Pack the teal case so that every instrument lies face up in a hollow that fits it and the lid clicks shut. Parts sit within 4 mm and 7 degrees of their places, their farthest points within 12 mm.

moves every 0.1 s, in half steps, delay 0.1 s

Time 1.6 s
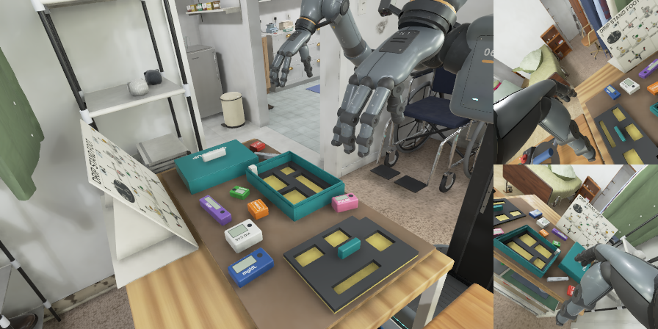C530 R532561480500600500414500449096t517487622i529606624m506607625r482607621e609570530 L542548350499600500586501551096t517513622i529394623m506393625r482393621e639515315

hold
R500494500 L500494500
R500480500e500482500 L500480500e500482500
R500464500e500464500 L500464500e500464500
R502454500e500456500 L502454500e500456500
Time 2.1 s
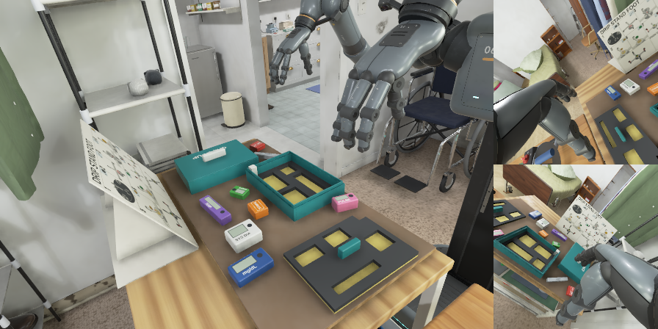C530 R532558480501600500414500449096t517487622i529606624m506607625r482607621e609569530 L542545350499600500586501551096t517513622i529394623m506393625r482393621e639514315

R502454500e498456500 L502454500e500456500
R500460500e502460500 L500462500e500458500
R500476500e504472501 L500478500e500470498
R500494500
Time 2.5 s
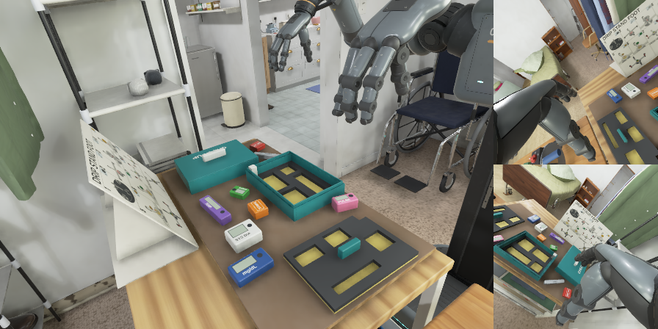C530 R532549480500600500414500449096t517487622i529606624m506607625r482607621e609559530 L543536350499600500586501551096t517513622i529394623m506393625r482393621e639504315

hold
hold
hold
hold
L500498500
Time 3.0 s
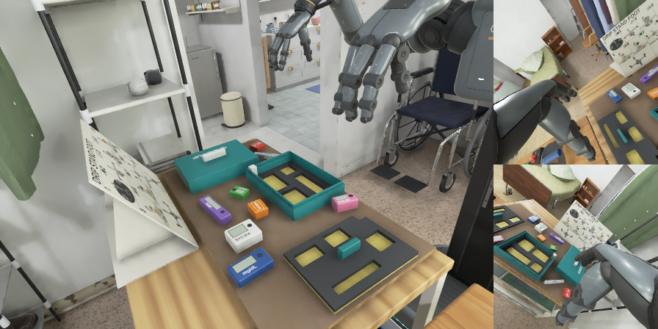C530 R532549480501600500414500449096t517487622i529606624m506607625r482607621e609558530 L543536350499600500586501551096t517513622i529394623m506393625r482393621e639503315

Rr501494501
Rr503467498
Rr505439475
Rr504444454
Rr502468451
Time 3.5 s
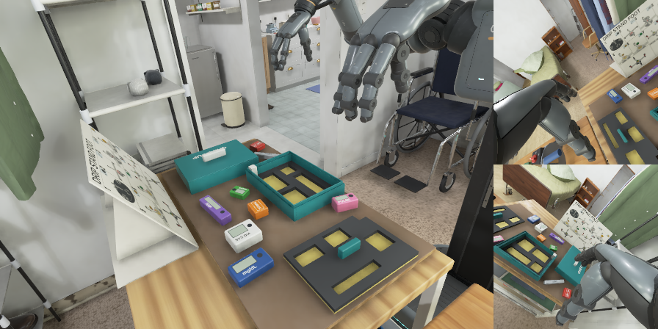C530 R532549480501600500414500449096t517487622i529606623m506607625r486558610e609558530 L542536350499600500586501551096t517513622i529394623m506393625r482393621e639503315

Rr500491472
hold
Rr500500495
hold
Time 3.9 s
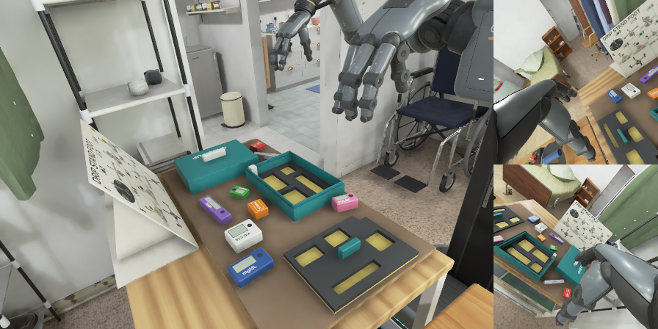C530 R532548480501600500414500449096t517487622i529606624m506607625r487540571e609558530 L542536350499600500586501551096t517513622i529394623m506393625r482393621e639503315

Re487516490
R500498500e480528483
R498498498t500502501i500498501m500498500e479528480
R492500485t500507502i499493501m500492500e480510487
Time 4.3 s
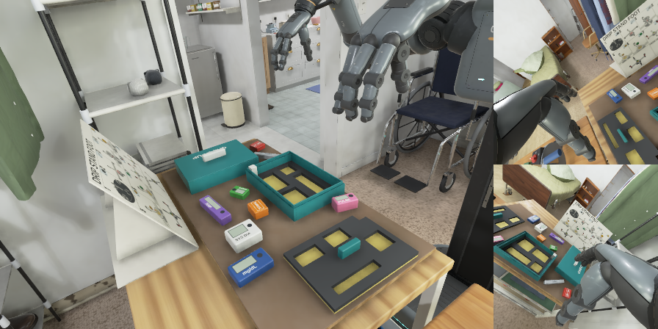C530 R532548480500600499414500449096t517487622i529606624m506607625r487540567e606562527 L542536350499600500586501551096t517513622i529394623m506393625r482393621e639503315

R487500468500502500500t500511502i499489501m500488500
R474500445t500510501i499488500m500488500
R463500423500502500500t500512500i499489500m500488500
R455500410500504500500t500510500i499488500m500488500
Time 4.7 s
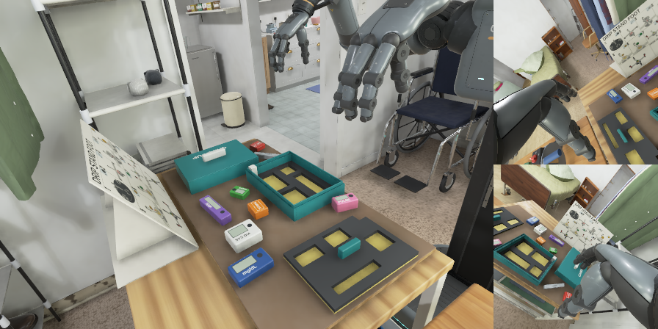C530 R529548473501600500413500450082t517497624i528595625m506596625r487540567e602560526 L543536350499600500586501551096t517513622i529394623m506393625r482393621e639503315

R452500403t500511500i499488500m500488500e444442485
R453500401500504502500t500503500i500500499m500498500e444438481
R455500402t500509500i500498500m500497500r500500498e447422477
R457500410498504502500t500499500i500498500m500498500r500500499e453420474
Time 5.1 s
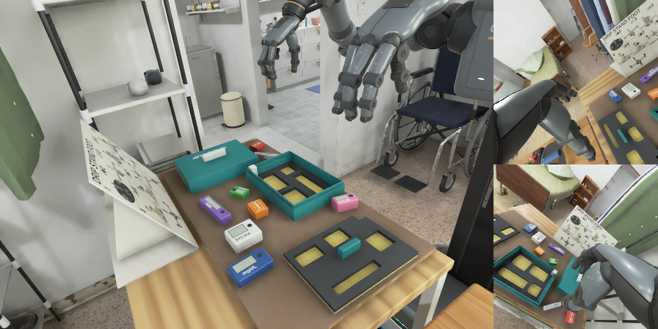C530 R519549452501600501412501452058t517508624i527582625m506583625r487540567e590546523 L542536350499600500586501551096t517513622i529394623m506393625r482393621e639503315

R460500421t500503500i499495501m500495500e460430471
R461500427498504502500t500499500i500499500m500499500r500500501e452462458
R459498425498504502500t501515499i500494500m500494499r500500499e433518437
R457500414498504502500t500501500i500499500m500499500r500500501
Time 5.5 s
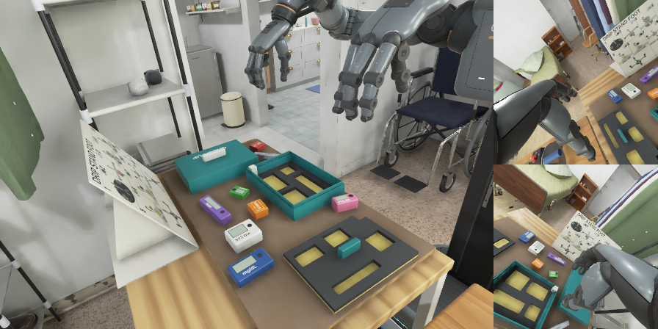C530 R510549435501600501411501455053t517511624i527580625m506581625r487540566e579532516 L543536350499600500586501551096t517513622i529394623m506393625r482393621e639503315

R454506408t500503500i500497500m500497500
R456516408498504502500t499496500i500501500m500501500r500500501
R464538419i500501500m500501500
R471560437500502502500
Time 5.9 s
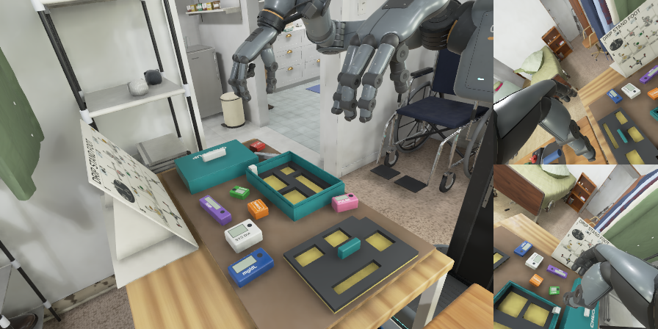C530 R499551413501600500409501458047t517515624i526578625m506578624r487540567e563540494 L542536350499600500586501551096t517513622i529394623m506393625r482393621e639503315

R479576454
R483582467
R488584476
R491580482
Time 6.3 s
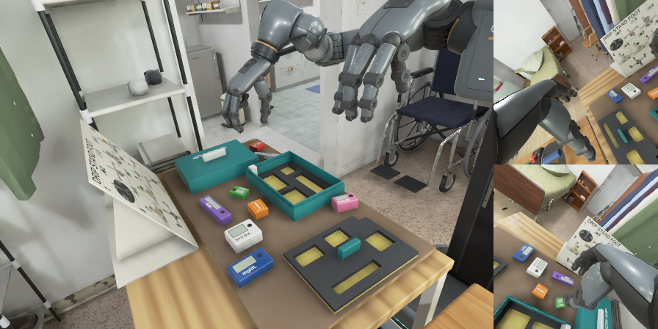C530 R495568404501600501409501458048t517514624i526579625m506579624r487540567e561548488 L542536350499600500586501551096t517513622i529394623m506393625r482393621e639503315

R494580485498502500500
R496578489
R497576491
R497574493e508524499
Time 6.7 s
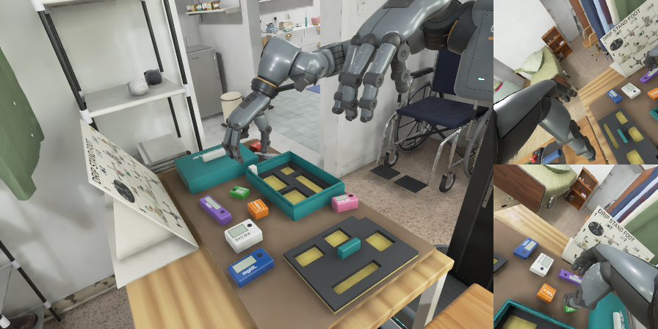C530 R493585401501600500409501459048t517514624i526579625m506579624r487540567e563555487 L542536350499600500586501551096t517513622i529394623m506393625r482393621e639503315

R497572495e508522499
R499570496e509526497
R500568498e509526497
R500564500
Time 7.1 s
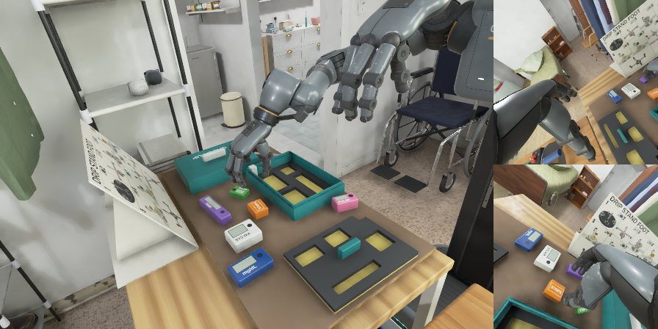C530 R493599400501600500409501459048t517514624i526579625m506579624r487540567e564559486 L542536350499600500586501551096t517513622i529394623m506393625r482393621e639503315

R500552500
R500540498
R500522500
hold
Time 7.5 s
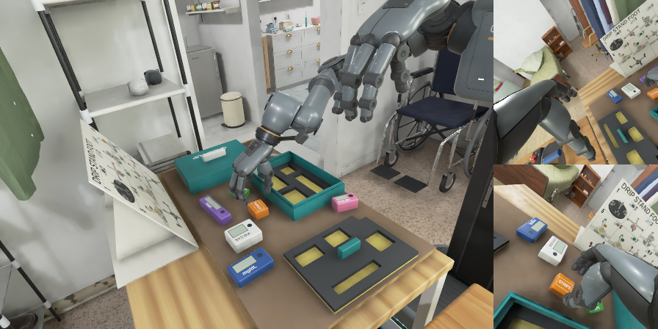C530 R493611400501600500409501459048t517514624i526579625m506579624r487540567e566564485 L542536350499600500586501551096t517513622i529394623m506393625r482393621e639503315

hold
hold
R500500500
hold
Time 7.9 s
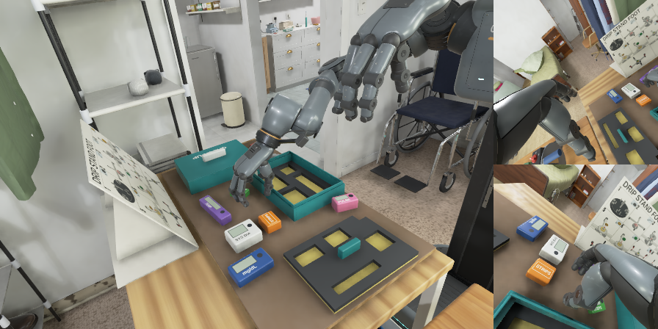C530 R493612400500600500409500459048t517514624i526579625m506579624r487540567e566564485 L542536350499600500586501551096t517513622i529394623m506393625r482393621e639503315

hold
hold
R502486498500496500500t500495500i501506500m500506500
R503474494500488500500t500490500i501510500m500510500
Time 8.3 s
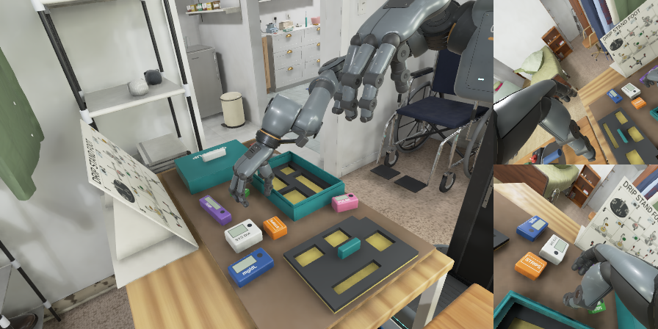C530 R493611399501600500409501458050t517513624i527580625m506580624r487540567e566564486 L542536350499600500586501551096t517513622i529394623m506393625r482393621e639503315

R506474489500474500500t500491500
R511482483500462500500
R511488481500452500500
R509494479500448500500
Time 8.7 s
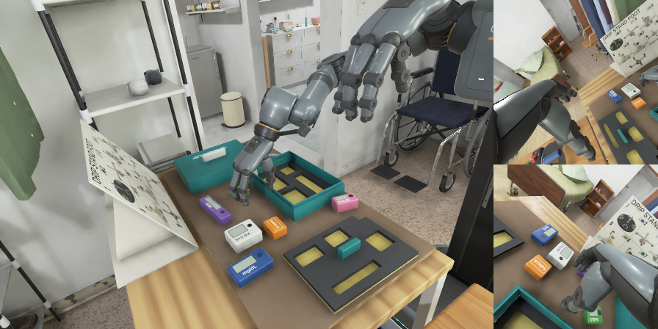C530 R494607397500600500420500439067t517505624i527588625m506589624r487540567e565561486 L542536350499600500586501551096t517513622i529394623m506393625r482393621e639503315

R510498477500448500500
R512500476500446500500
R512500476500444500500
R512500478500446500500
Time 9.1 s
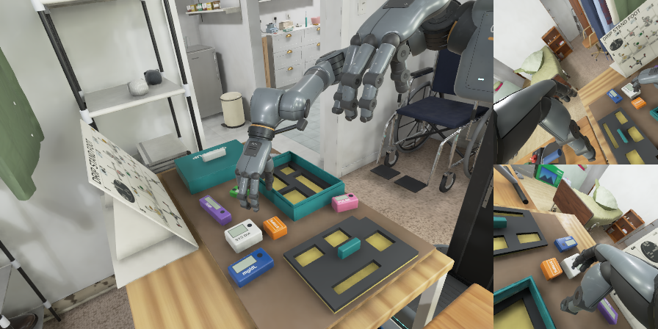C530 R497607391500600500456501410068t516504624i527589625m506589624r487540567e562558483 L542536350499600500586501551096t517513622i529394623m506393625r482393621e639503315

R511498480502446500500
R512498478502444500500
R510500477500444500500
R510500477500446500500
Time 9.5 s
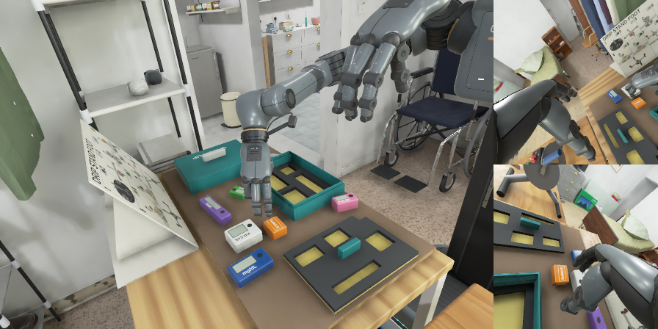C530 R499607386500600501496501400068t516504624i527589625m506589624r487540567e560557473 L542536350499600500586501551096t517513622i529394623m506393625r482393621e639503315

R512502478500448500500
R511504480500450500500
R509510481500454500500
R507514483500460502500
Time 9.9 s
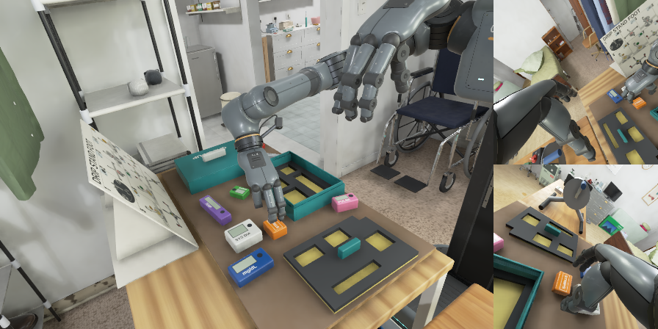C530 R502607382500600501529500404068t516504624i527589625m506589624r487540567e558555463 L542536350499600500586501551096t517513622i529394623m506393625r482393621e639503315

R506522489502474502500
R503524496502486500500
R500514500500494500500
R500504500
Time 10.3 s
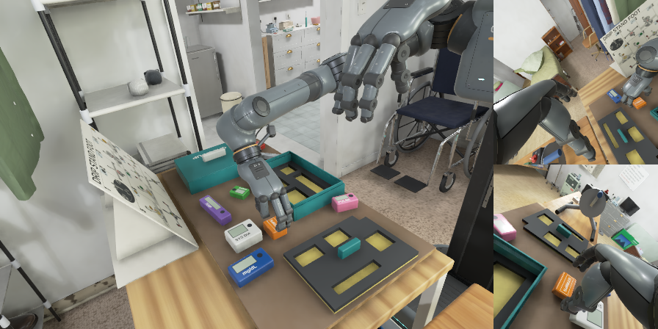C530 R503612380500600501546501411068t516504624i527589625m506589624r487540567e558554453 L542536350499600500586501551096t517513622i529394623m506393625r482393621e639503315

hold
hold
hold
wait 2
R502516500t500504500i500496500m500495500
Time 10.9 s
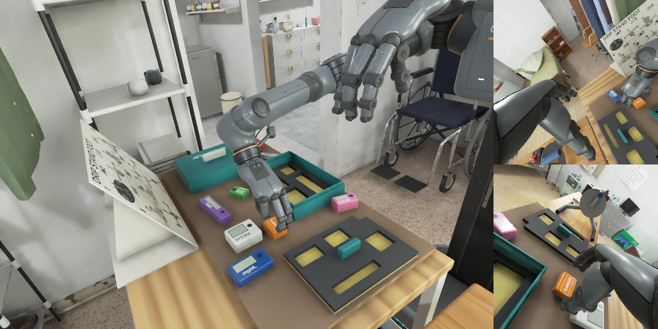C530 R503612380500600501545501411068t516504624i527589625m506589624r487540567e558555452 L542536350499600500586501551096t517513622i529394623m506393625r482393621e639503315

R502530500
R502536500t500504500i500496500m500495500
R500530500t500504500i500496500m500495500
R500518500t500504500i500496500m500495500
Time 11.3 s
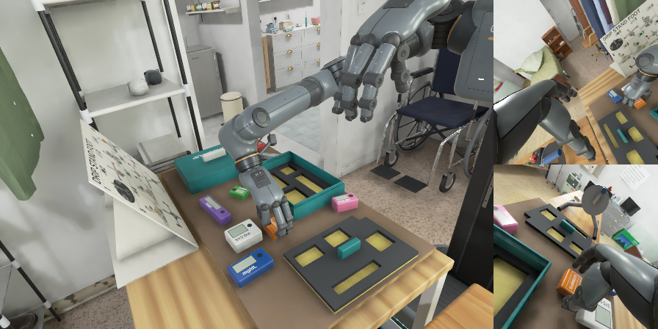C530 R503619380500600501545501411059t517509624i527584625m506583624r487540567e559557450 L542536350499600500586501551096t517513622i529394623m506393625r482393621e639503315

Rt500504500i500495500m500495500
Rt500504500i500495500m500495500
Rt500504500i500495500m500495500
Rt500504500i500495500m500495500
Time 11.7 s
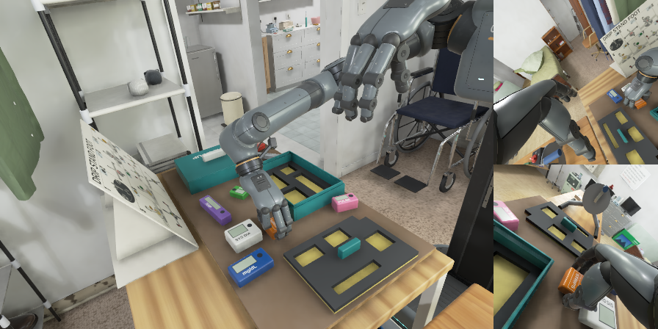C530 R503620380500600501545501411049t517513624i526579625m506578625r487540567e560557450 L542536350499600500586501551096t517513622i529394623m506393625r482393621e639503315

Rt500504500i500495500m500495500
Rt500499500i499494500m500501500
Rt500506499i500498499m500498499r500500499
Rt501512498i500496499m500495498r500500497
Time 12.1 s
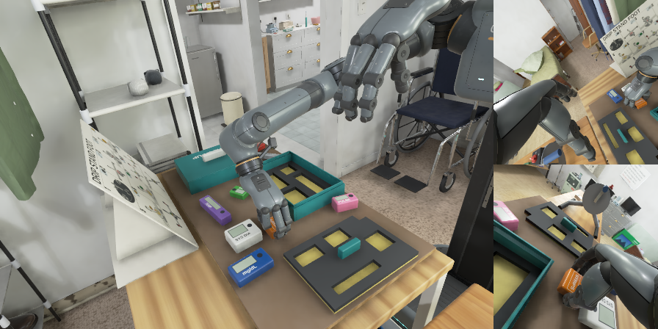C530 R503620380500600501545501411046t516513624i526575625m506575625r487540567e560557450 L542536350499600500586501551096t517513622i529394623m506393625r482393621e639503315

Rt502519497i500494498m500492498
R502496500t501516498r500500497
R502482500t501516498i499491499m500491498r500500497
R500464502r500500497e492484515
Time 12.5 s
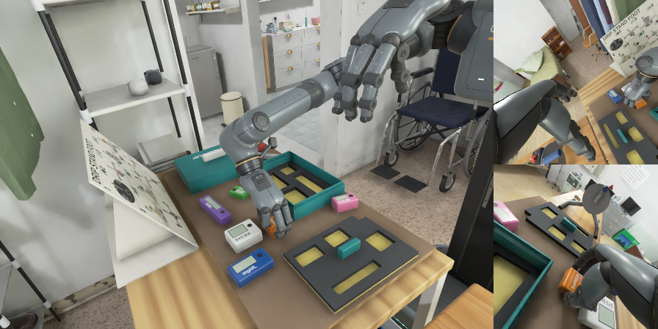C530 R503619380500600501545501411043t517515623i526575624m506575624r487540564e559557450 L542536350499600500586501551096t517513622i529394623m506393625r482393621e639503315

R501446504r500500497
R504438511
R513446534504498501500m500492498r500500497
R519458562510498504500
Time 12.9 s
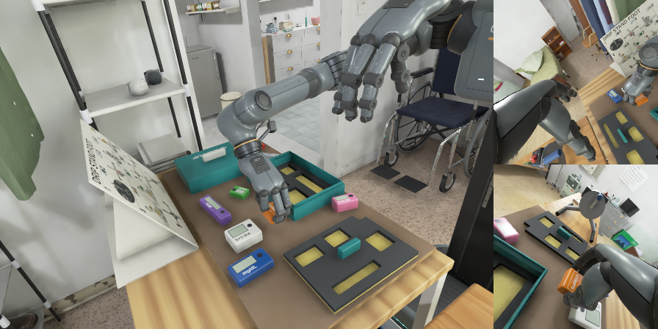C530 R504607382499600501546501411043t516515623i526575625m506574624r487540560e558554456 L542536350499600500586501551096t517513622i529394623m506393625r482393621e639503315

R525476585511498506500
R529490600513498506500r500501498
R532500604513498506500e518486602
R530500604513498506500
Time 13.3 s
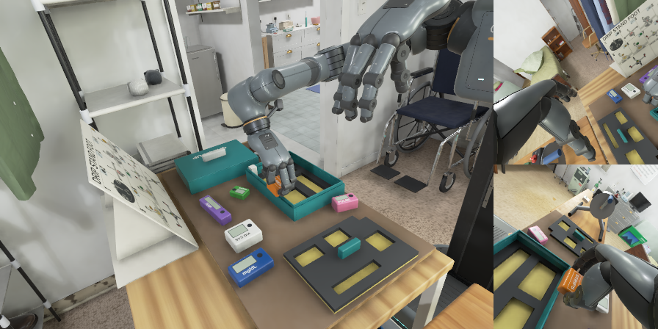C530 R509603404493599511547513412043t516515623i526575625m506574624r487541557e560552481 L542536350499600500586501551096t517513622i529394623m506393625r482393621e639503315

R530502604515498506500r500502499
R530502604515500504500
R531504602515500504500
R529506598513498506500
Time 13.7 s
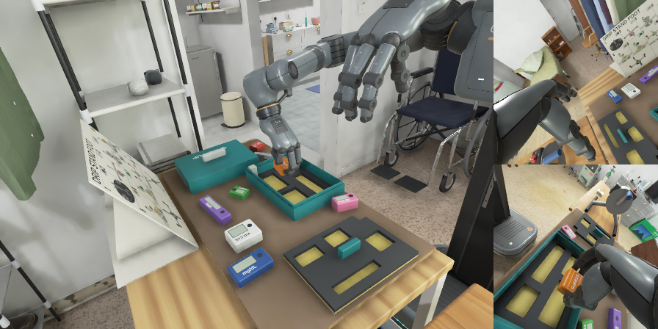C530 R516603427488597522546525415043t516515623i526575625m506574624r486543556e567546500 L542536350499600500586500551096t517513622i529394623m506393625r482393621e639503315

R525520585511498506500
R518532566510498504500
R511536536
R502534510
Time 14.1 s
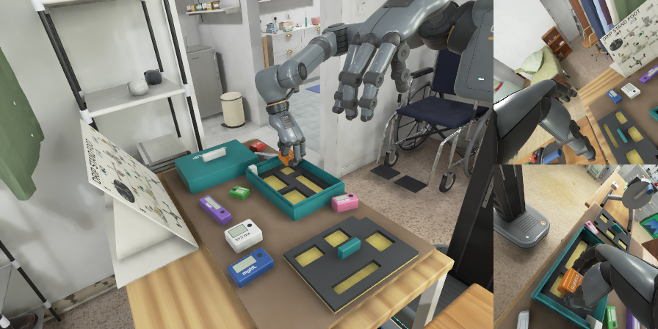C530 R520608441484595527546531417043t516515623i526575625m506574624r486543556e573542509 L543536350499600500586501551096t517513622i529394623m506393625r482393621e639503315

R498522500
hold
hold
R502498500
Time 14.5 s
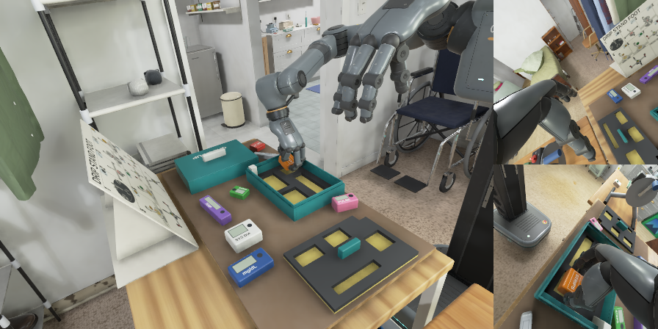C530 R519612441485595528546532417043t516515623i526575625m506574624r486543556e573543509 L542536350499600500586501551096t517513622i529394623m506393625r482393621e639503315

hold
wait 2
R500500498
R500502498500498502500
R498506498498496502500
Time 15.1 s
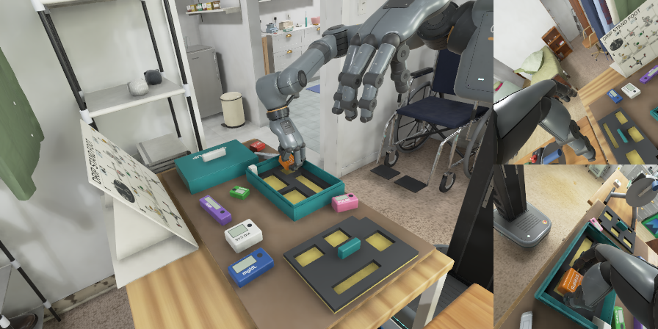C530 R520612441485595528546532417043t516515623i526575625m506574624r486543556e573543509 L542536350499600500586501551096t517513622i529394623m506393625r482393621e639503315

R498510498498496500500
R500514498
R500514500
R500510500
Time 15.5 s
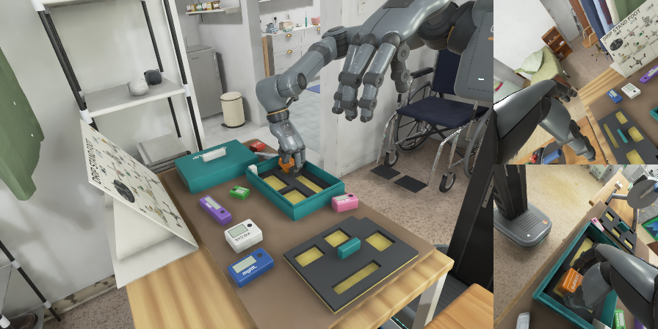C530 R519614441484595526548531418043t516515623i526575625m506574624r486543556e573545508 L542536350499600500586501551096t517513622i529394623m506393625r482393621e639503315

hold
hold
hold
R500498502t501509499i500496499m500496499
R497500504t499500500i500499500m500499500
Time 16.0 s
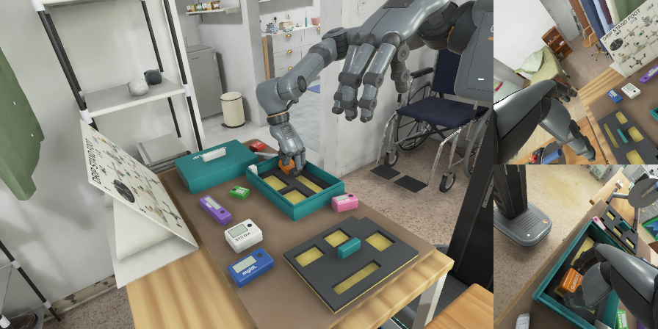C530 R519615441484595526548531418043t516515623i526575625m506574624r486543556e573545508 L542536350499600500586501551096t517513622i529394623m506393625r482393621e639503315

R497500504t500499500i500501500m500501500
R500496502t500499500i500502500m500502500
R500484500t500499500i500503500m500503500
R500476500t500498500i500503500m500503500
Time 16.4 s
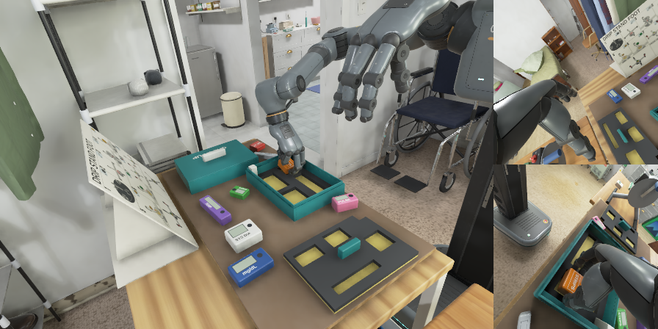C530 R519614442484595526548531418047t516513624i526577625m506576624r486543556e573545508 L542536350499600500586501551096t517513622i529394623m506393625r482393621e639503315

R502480500t500496500i500503500m500503500
R502492500t500499500i500504500m500504500r500499504
Rt501500500r500497506
Rr500498507
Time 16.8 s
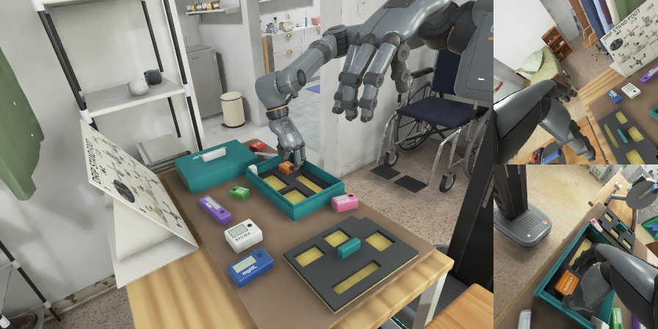C530 R519611441484595526548531418054t516511624i527581625m506581625r487541559e573543509 L542536350499600500586501551096t517513622i529394623m506393625r482393621e639503315

R500498500t501499500i500503500m500503500r500499506
R500484498t500493500i501508500m500508500r500500504
R497468491500504500500t500487500i501513500m500513500r500500503
R487462466498518500500t500484500i502516500m500517500e488494486
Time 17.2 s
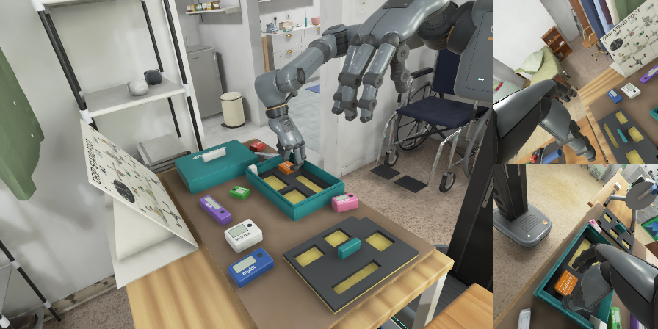C530 R519609441484595526548531418063t517507624i527587625m506586625r487540565e573543509 L542536350499600500586501551096t517513622i529394623m506393625r482393621e639503315

R477462440494530497500t500483498i502516499m500518500e476502470
R470474420492540497500t500488498e472518459
R466484410490544498500i501505499e471530451
R464492405490548498500e472528447
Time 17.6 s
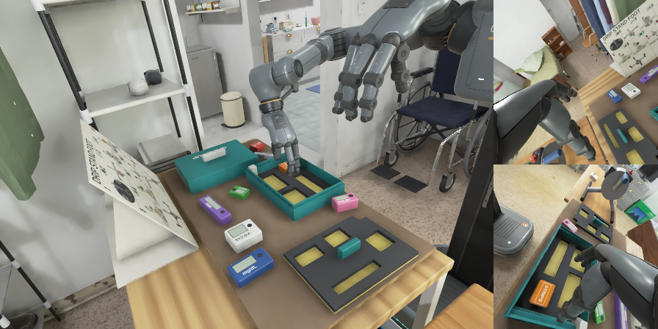C530 R514602427492596525527527407096t517489622i529605624m506606625r487540566e569544503 L542536350499600500586501551096t517513622i529394623m506393625r482393621e639503315

R463496403488550498500e474524445
R463498403488550500500
R463498403488550502500
R465500401489550504500
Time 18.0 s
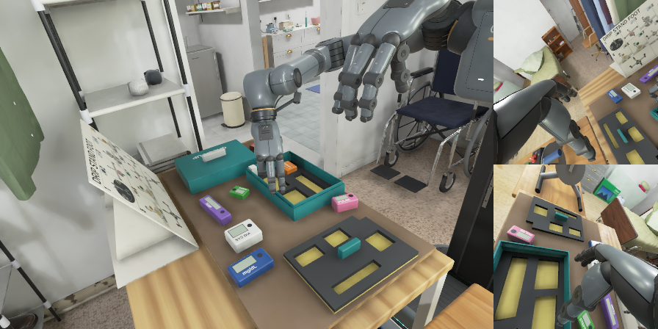C530 R506602406502598519492519402096t517487622i529606624m506606625r487540566e563550490 L542536350499600500586501551096t517513622i529394623m506393625r482393621e639503315

R465500401489550504500
R465500401489550504500
R465500403489550506500
R465500403489550508500
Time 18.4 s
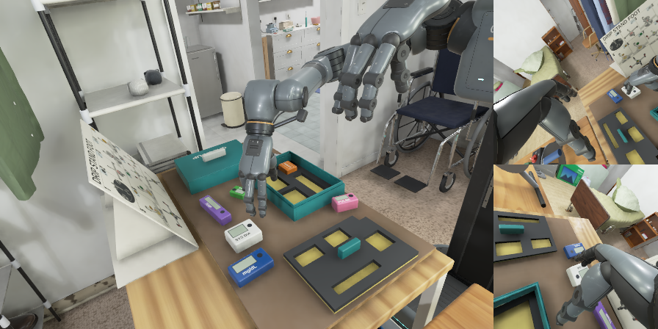C530 R498602382505599509451511413096t517487622i529606624m506606625r487540566e558554471 L542536350499600500586501551096t517513622i529394623m506393625r482393621e639503315

R467502404491548509500
R468508408493546509500
R469516414493544509500
R475528429493536507500
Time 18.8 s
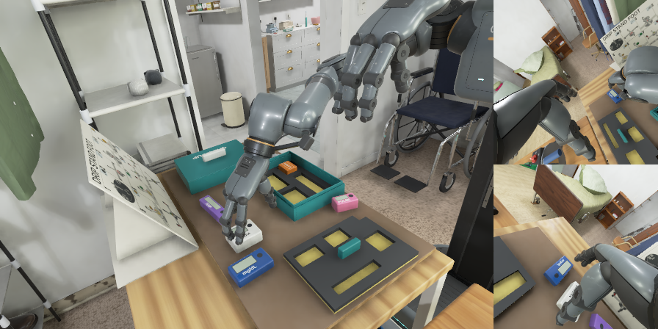C530 R491603364503600503427504432096t517487622i529606624m506606625r487540566e558556457 L542536350499600500586501551096t517513622i529394623m506393625r482393621e639503315

R480538444495528507500
R487540468497518506500
R494536487
R498522498500502502500
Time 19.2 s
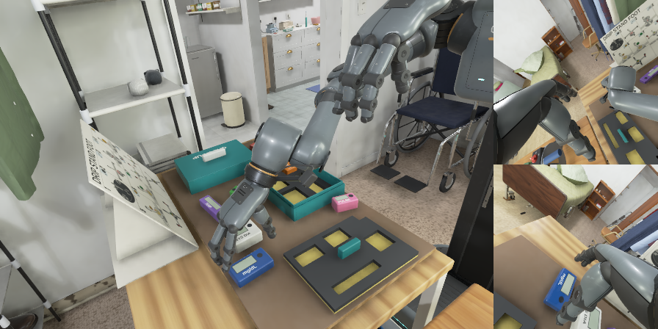C530 R488610353500600500416500446096t517487622i529606624m506607625r487540566e562558440 L542536350499600500586501551096t517513622i529394623m506393625r482393621e639503315

hold
hold
hold
hold
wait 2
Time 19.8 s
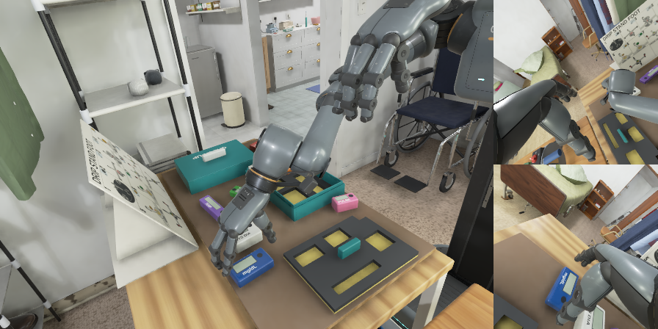C530 R488612353499600500416499446096t517487622i529606624m506607625r487540566e563559439 L542536350499600500586501551096t517513622i529394623m506393625r482393621e639503315

hold
hold
hold
hold
hold
hold
hold
R500500500
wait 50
R502510500t500503501i500497501m500497500
R502522500502500498500
R502530500t500503501m500497500
R502530500
